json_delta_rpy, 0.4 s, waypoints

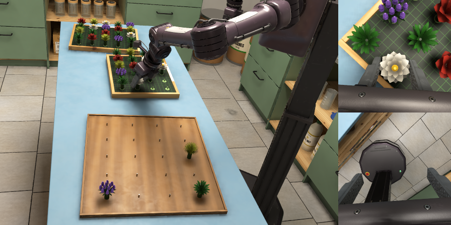R 308 -155 205, 0 0 -100, 0 -100 0, 110. L 528 269 53, 40 -9 -91, -24 -97 -1, 46. Base. Camera -7 1368 780, 27 -77 -57, -90 -42 14

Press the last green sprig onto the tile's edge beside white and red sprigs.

{"right": {"position": {"x": -1.0, "y": -0.6, "z": -0.1}}, "left": {"position": {"x": -0.9, "y": -0.4, "z": 7.4}, "rotation": {"roll": -0.2, "pitch": -0.2, "yaw": 0.0}, "grip": 0.53}, "base": {"forward": -0.2, "left": 0.0, "turn_left": 0.0}}
